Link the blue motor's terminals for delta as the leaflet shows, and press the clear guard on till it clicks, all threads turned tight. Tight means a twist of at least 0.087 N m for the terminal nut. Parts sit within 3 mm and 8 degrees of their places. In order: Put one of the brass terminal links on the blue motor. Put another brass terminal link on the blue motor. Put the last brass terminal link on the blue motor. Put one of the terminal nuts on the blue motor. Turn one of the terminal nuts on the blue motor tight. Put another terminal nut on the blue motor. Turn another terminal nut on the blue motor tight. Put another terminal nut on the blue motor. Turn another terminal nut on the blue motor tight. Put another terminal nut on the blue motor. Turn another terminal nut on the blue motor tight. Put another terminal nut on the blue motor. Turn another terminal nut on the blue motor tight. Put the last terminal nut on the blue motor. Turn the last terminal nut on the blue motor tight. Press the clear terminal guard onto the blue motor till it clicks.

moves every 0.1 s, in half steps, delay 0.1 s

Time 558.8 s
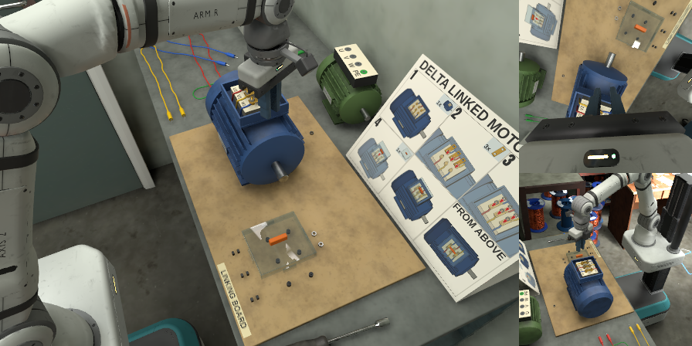C552 R500630385500600500439500421016e434553323

R558534412500450498500
R556538412500450498500
R552546416498450498500
R547564429498450498500
R538580443498450498500
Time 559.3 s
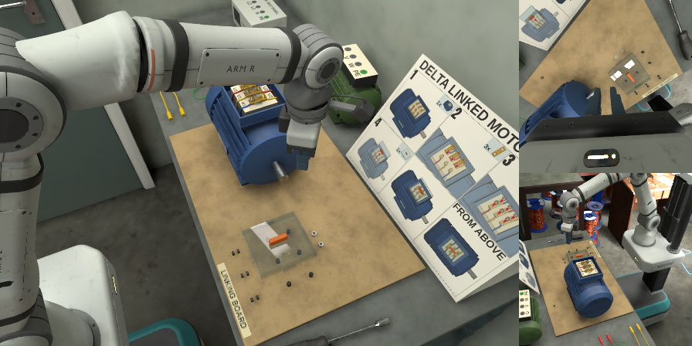C552 R516642359500600500487500401016e442554314

R525596462498450500500
R515602479500450500500
R507598491500450498500
R500588498500452498500
R498572500500456500500
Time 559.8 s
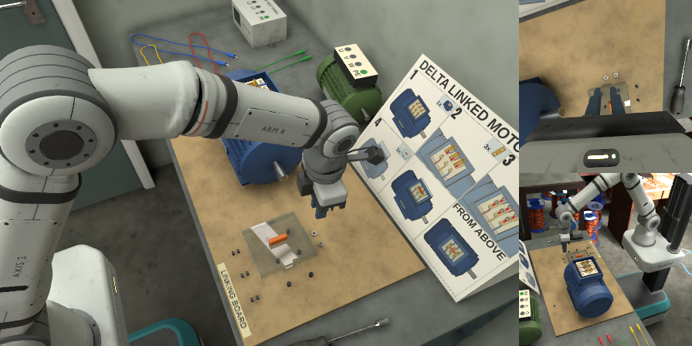C552 R522666352500600500530500404016e450560316

R500558500500460500500
R500542500500472498500
R498530500500486498500
R500516500500494500500
R500508500
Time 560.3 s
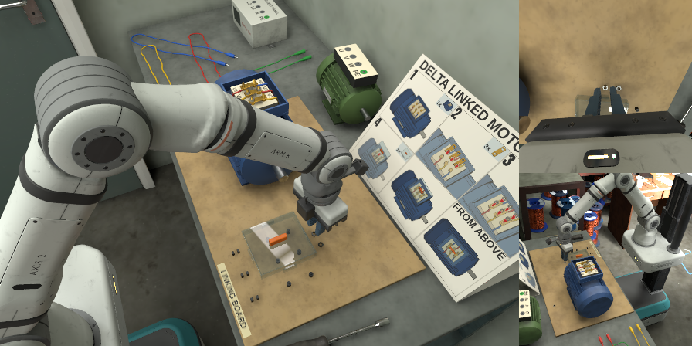C552 R521681352500600500558500418016e456565319

R500504500
hold
hold
hold
hold
R500486500500502500500
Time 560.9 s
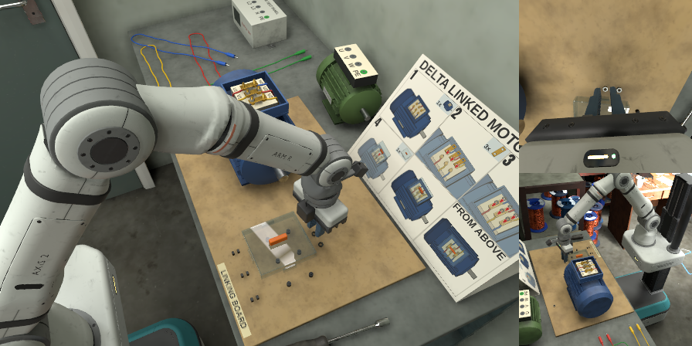C552 R521682352500600500558500418016e457565319

R498476498500504500500
R496484498500508500500
R494500496500510500500
R496510498500510500500
R498514498500508500500
